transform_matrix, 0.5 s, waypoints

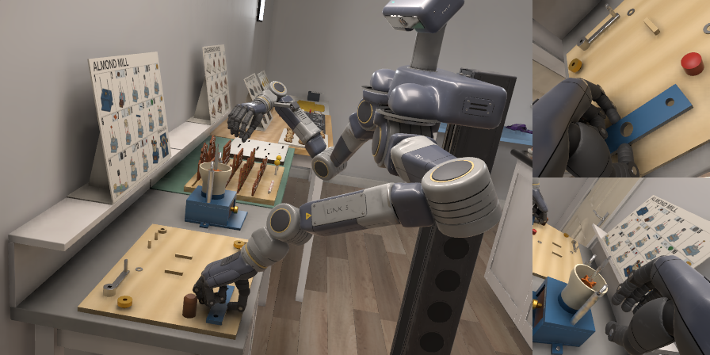R 471 -282 217, 22 48 -85, 31 79 53, 20, tips 15 30 124, 21 64 125, 4 64 125, -12 65 122, -28 67 109. L 391 366 9, 0 0 -100, -100 1 0, 14, tips 17 -26 107, 17 -66 108, 6 -44 65, -10 -41 57, -21 -41 52. Base. Camera 272 1210 549, 7 -95 -29, -99 -11 13
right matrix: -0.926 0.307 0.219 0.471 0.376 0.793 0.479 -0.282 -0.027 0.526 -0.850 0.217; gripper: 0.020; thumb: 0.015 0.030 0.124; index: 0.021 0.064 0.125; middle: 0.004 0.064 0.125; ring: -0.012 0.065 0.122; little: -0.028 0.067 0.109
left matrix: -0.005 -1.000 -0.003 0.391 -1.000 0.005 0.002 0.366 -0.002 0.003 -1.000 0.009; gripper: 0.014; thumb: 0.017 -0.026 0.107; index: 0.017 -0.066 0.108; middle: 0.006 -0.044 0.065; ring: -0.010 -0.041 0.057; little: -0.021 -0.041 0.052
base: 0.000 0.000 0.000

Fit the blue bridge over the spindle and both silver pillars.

right matrix: -0.926 0.306 0.219 0.471 0.376 0.793 0.479 -0.282 -0.027 0.526 -0.850 0.217; thumb: 0.015 0.029 0.124; middle: 0.004 0.065 0.125
left matrix: -0.006 -1.000 -0.002 0.404 -1.000 0.006 0.001 0.311 -0.001 0.002 -1.000 0.057; gripper: 0.000; thumb: 0.017 -0.032 0.103; index: 0.019 -0.057 0.104; middle: 0.007 -0.045 0.063; ring: -0.011 -0.042 0.057; little: -0.022 -0.042 0.051
